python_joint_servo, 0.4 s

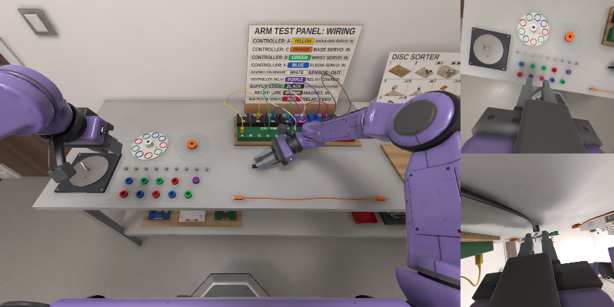R joints 115 16 12 80 62 -73 65, 534 -107 31, -14 82 -56, -99 -17 0, 21. L joints 169 77 35 133 -50 -100 80, 422 291 244, 37 0 -93, 0 -100 0, 21. Torso joints 687. Head 0 52. Camera 126 0 597, 62 0 -78, 0 -100 0
right.servo_j([2.000, 0.271, 0.207, 1.395, 1.080, -1.266, 1.134])
right.gripper.move(0.021)
left.servo_j([2.955, 1.335, 0.604, 2.313, -0.871, -1.751, 1.398])
left.gripper.move(0.021)
torso.move(0.687)
head.move(-0.001, 0.902)

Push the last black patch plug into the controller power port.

right.servo_j([1.969, 0.271, 0.212, 1.385, 1.082, -1.245, 1.109])
